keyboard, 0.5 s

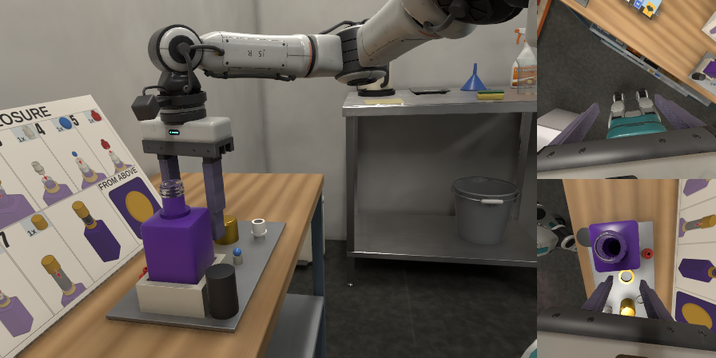R -124 250 572, 0 100 0, -89 0 46, 61. L 84 -58 61, 0 100 0, -44 0 90, 128. Base. Camera 326, -2 30 95, 100 6 0

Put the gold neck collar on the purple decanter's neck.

R> d1 f39 w1
